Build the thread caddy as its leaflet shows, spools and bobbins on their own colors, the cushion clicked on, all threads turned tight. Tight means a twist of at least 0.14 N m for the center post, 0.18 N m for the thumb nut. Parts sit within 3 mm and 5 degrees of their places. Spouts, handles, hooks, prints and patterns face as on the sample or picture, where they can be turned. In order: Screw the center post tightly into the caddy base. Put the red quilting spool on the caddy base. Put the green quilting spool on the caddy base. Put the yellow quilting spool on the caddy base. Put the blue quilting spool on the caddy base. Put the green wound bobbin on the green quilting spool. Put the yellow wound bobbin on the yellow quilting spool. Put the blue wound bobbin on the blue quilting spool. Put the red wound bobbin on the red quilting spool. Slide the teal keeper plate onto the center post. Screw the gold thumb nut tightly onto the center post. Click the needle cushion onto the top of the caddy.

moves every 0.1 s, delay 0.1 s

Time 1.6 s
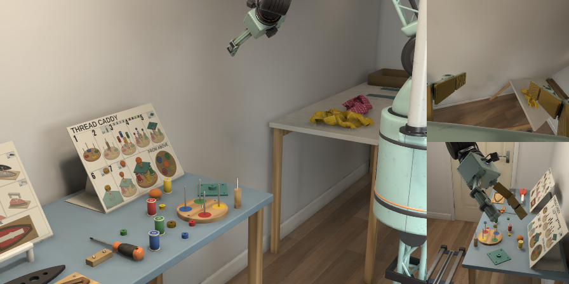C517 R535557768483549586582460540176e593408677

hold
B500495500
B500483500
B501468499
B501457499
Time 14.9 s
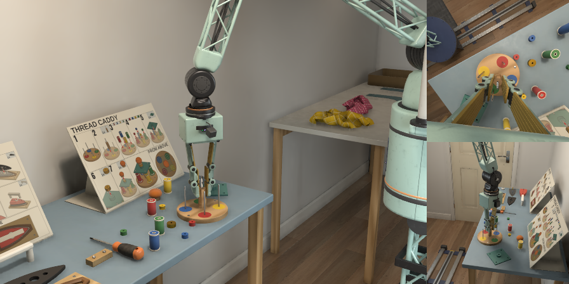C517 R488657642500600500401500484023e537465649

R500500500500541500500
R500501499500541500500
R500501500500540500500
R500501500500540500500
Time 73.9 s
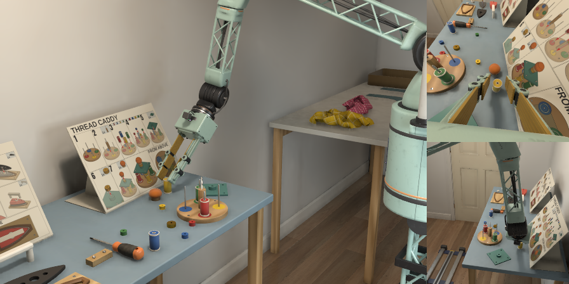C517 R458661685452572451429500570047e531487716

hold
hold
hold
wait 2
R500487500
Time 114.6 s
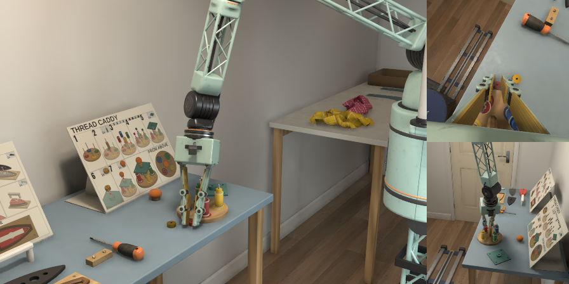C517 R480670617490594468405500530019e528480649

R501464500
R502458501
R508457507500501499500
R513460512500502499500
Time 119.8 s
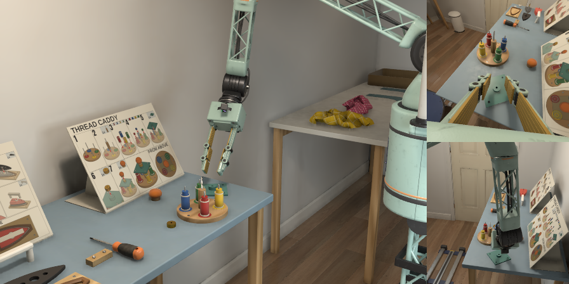C517 R497657690475573437407500537045e542480732

R500505500
hold
hold
hold
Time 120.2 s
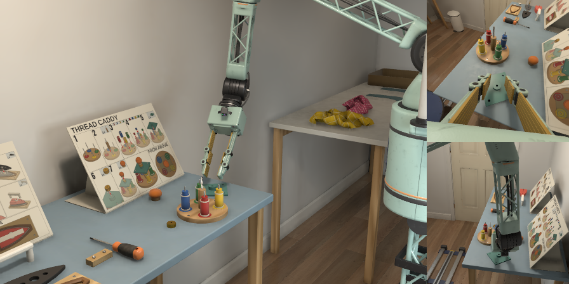C517 R497660690474573437408500538045e541482732

hold
R498509498
R498517496
R498519496
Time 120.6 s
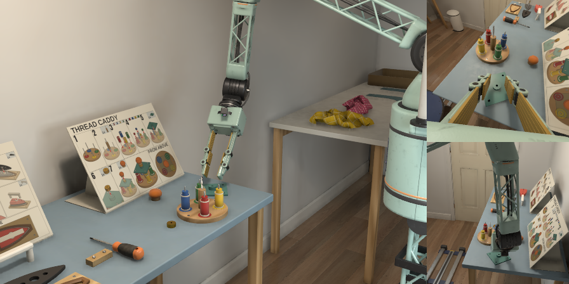C517 R497661690474574437408500538045e540483732

R499515498
R500511500
R500510500
hold
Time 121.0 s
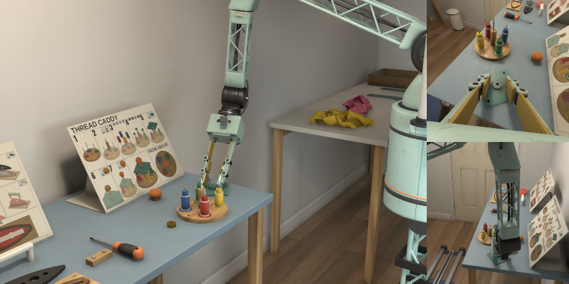C517 R497668689475574437407501538045e537490733

R500501500
hold
R500500500500500500460
R500500500500500500460
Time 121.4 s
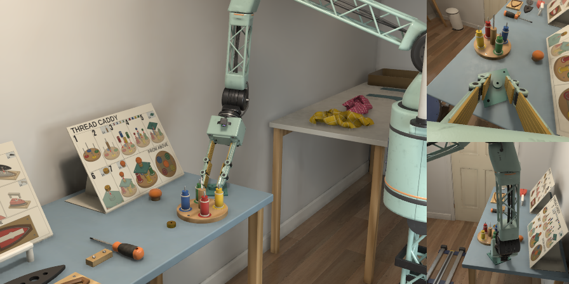C517 R497669689474574437408500538045e537491733

R500500500500500500460
R500500500500500500460
R500500500500500500468
hold
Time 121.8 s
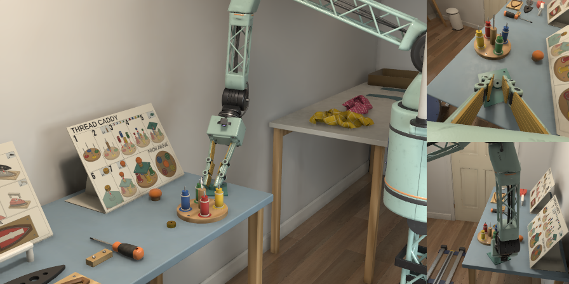C517 R497669689474573437408500538025e537491733

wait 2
R500489500
R500475500
R500461499501502500500
R499455496500504499500
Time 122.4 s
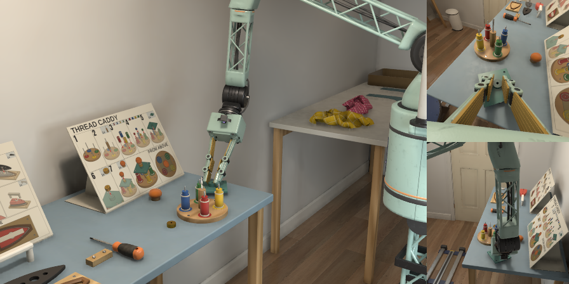C517 R496664689474573437408500539025e539486732

R498455486499508499500
R496460474499512500500
R494470463499515501500
R493478458499516500500
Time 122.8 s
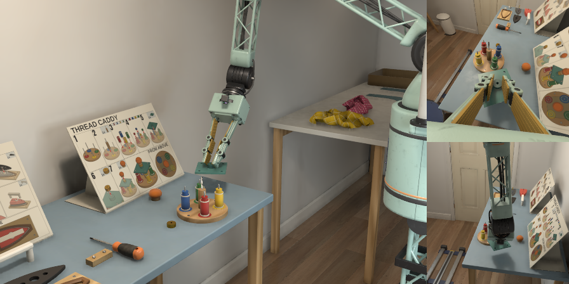C517 R496646683466574442413500550025e546467723

R492484456499517500500
R493485456499517500500
R493485456499517501500
R493485456500516501500
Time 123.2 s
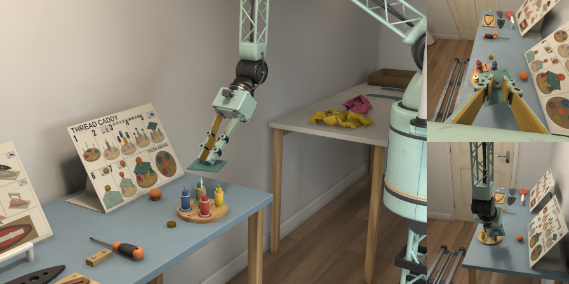C517 R492638664453574452429500570025e545458702

R493486458500514501500
R494488463500511500500
R496498473500508500500
R496508483499505501500
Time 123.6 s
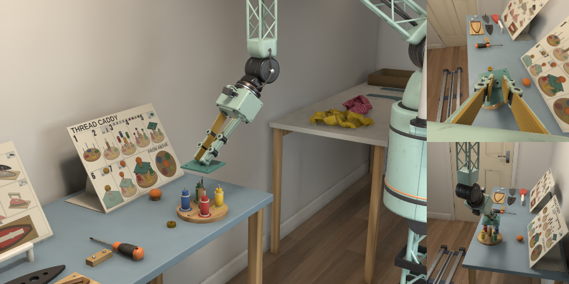C517 R490632647444574463445500584025e546451677

R497513493499502501500
R500512498
R501508500
R500504500
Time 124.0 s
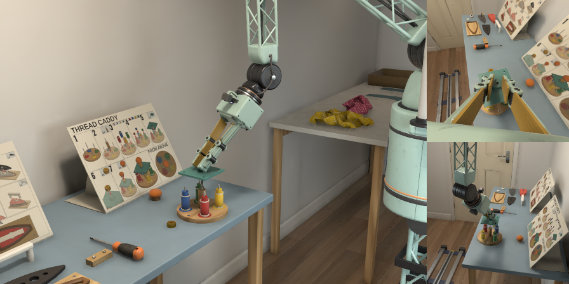C517 R489636642442573466449500586025e542456671

R500502500
hold
hold
R500504500
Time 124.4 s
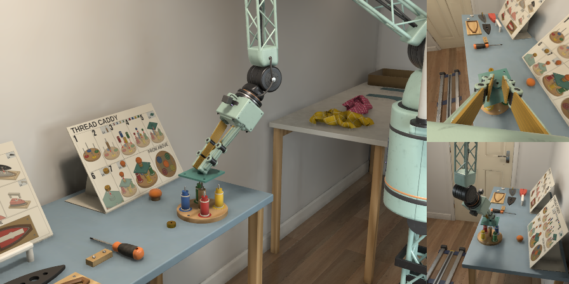C517 R489637642442573465449500586025e541457671

R500508500
R500512500
R500514500
R500514501
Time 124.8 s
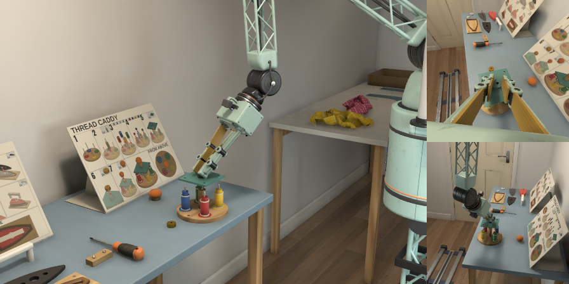C517 R489641642442573465449500586025e539460671

R500514501
R500513500
R500512500
R500510500
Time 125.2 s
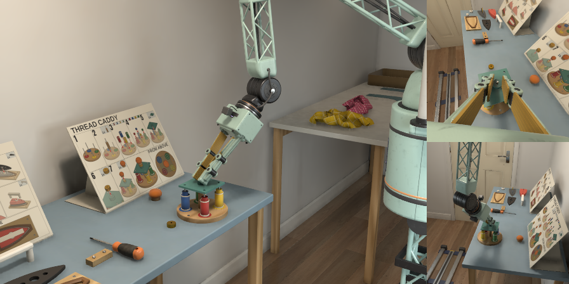C517 R489648642442573465449500586025e534468672

R501506500
R501503500
hold
hold
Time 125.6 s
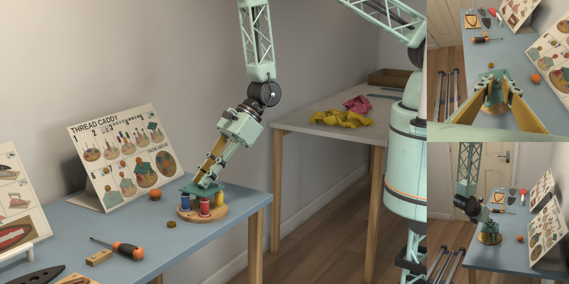C517 R489649642441573465449500586025e533469672

R500501500500500500510
hold
hold
hold
hold
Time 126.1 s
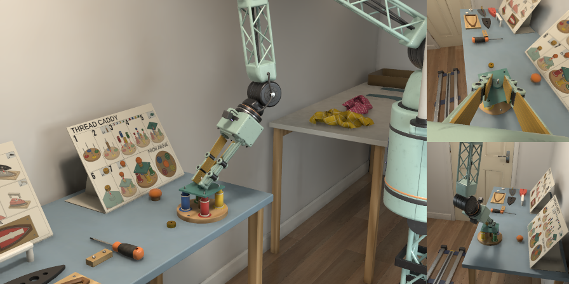C517 R489649642441573465449500586035e533470672

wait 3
R500489500500499500500
R500477499501495501500
R500475499502484503500
R499482499504474505500
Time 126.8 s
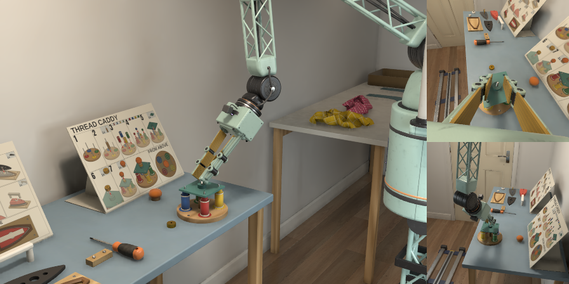C517 R489642642443573461440497580035e538463675

R497487500504469507500
R498486496504467508500
R495490494504466509500
R491495492504465509506
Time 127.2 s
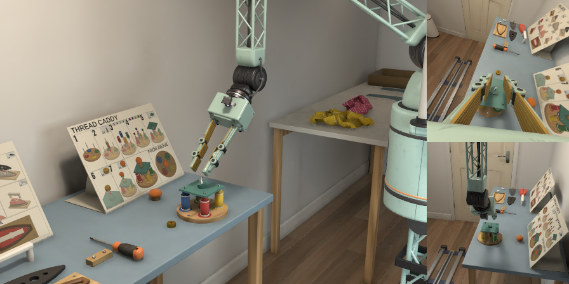C517 R488637640455571446415485550035e540460684

R490500490505465510500
R490503490505465511500
R491505490505465512500
R490505490506466512500
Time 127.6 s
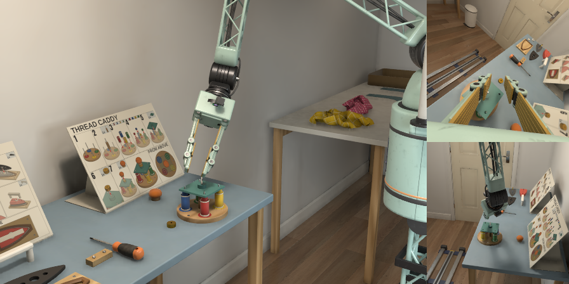C517 R484637636477571433405469499041e538463688

R491505489506467512500
R491505489506467513500
R490506490506467513500
R491505489506468514500
